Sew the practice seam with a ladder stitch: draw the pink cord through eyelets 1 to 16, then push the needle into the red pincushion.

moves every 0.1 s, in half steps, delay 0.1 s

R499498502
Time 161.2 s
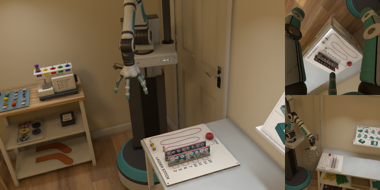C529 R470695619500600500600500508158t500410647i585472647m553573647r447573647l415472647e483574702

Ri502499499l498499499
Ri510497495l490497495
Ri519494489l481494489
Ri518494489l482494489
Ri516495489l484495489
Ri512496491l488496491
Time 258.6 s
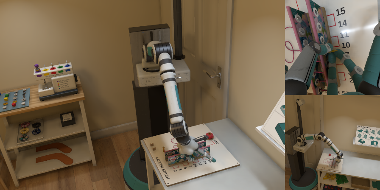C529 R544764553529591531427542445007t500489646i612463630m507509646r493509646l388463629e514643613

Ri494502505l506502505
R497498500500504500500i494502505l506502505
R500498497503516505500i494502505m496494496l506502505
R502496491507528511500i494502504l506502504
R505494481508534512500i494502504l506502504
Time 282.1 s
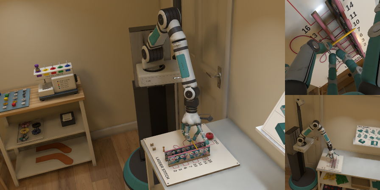C529 R545754576494596473405486472014t500485647i609464632m510512647r492512646l389464631e527607641

R500502503500504500500
R506510502500510500500
R506514502500510500500
R503514502
R498510503
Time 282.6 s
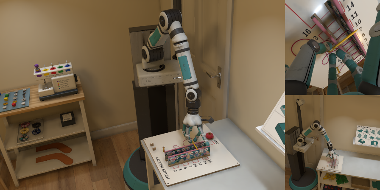C529 R546757576493596474404486477014t500485647i611463631m510512647r492512646l388464630e529608640

R498504503500500500500
hold
R499498502
Rt500501500l499500499
Rt500504500m497497500r502497500
Rt500505500m497496500
Rt500501500m499500500r500499500
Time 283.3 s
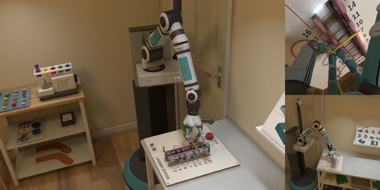C529 R546758576492596474404486477012t500486647i611463631m509512647r492511647l389464631e529610639

Rt500504498i500500499m498497498r502497498l499500499
Rt500501500i501500499m498498500r501499500l498499498
Rt500503499m498498499r502498499
R497486500t500505497i501500499m497496497r503496497l500499500
R497468500501500498500t500508495i497501503m496494496r505495496l504501504
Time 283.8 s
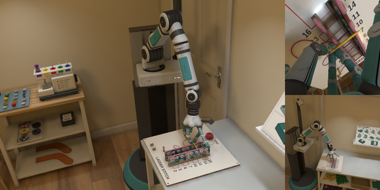C529 R546758576492596474404486477006t500490647i610464632m507509647r493509647l389464631e529610639

R494448501505498494500t500507496i494502505m496495497r504495497l507503506
R493432499507496491500t500507496i494502505r504495497l508503506
R492424497509496489500i494502504m495494496l505502504
R494406495509496489500r505495496l502501502
R494382495507494488500i496501502
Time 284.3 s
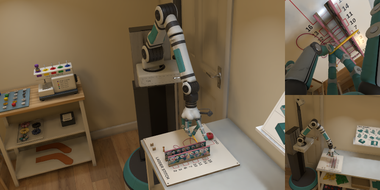C529 R545744576499598478404493474004t500491646i603467638m507508646r493508646l400468640e523601647

R496366499503496490500i494502504
R496362502497498495500i493502504r504495497
R498362503494500498500i494502504l501500500
R498364503493500499500
R498366503491500498500i497501501m496495497l502500501
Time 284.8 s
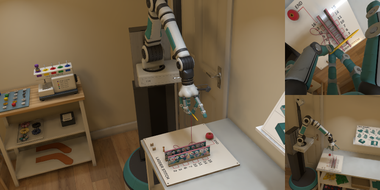C529 R545708575507597478404500472004t500491646i594469643m507508646r493508646l400468640e513589668

R498366503488500496500i499500500l505501503
R498364503487500494500
R498364503485500496500i498501501
R496364502485500496500
R498366503484500495500t500506497m496496497r504496497l502501501
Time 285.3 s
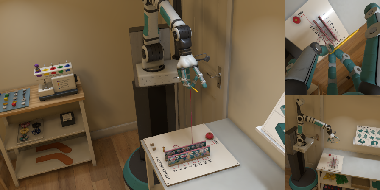C529 R545670576510594467404500472004t500491646i592470644m507508646r493508646l405469643e505584689

R496366505479500494500
R496366505477500494500
R496366505475500493500l501501500
R495366503475500493500t500505497m497496497
R495368503476500491500i501500499r503497498l501500500
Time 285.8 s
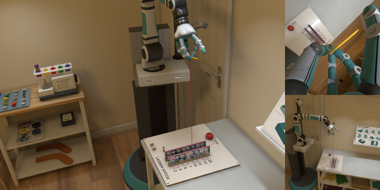C529 R545633576515585449404500471004t500491646i590471645m507508646r493508646l408470644e500584703

R498374503478500493500m497497498
R496398502481500495500i502499499
R497428500485500496500
R496474505497500498500
R494520511509500502500
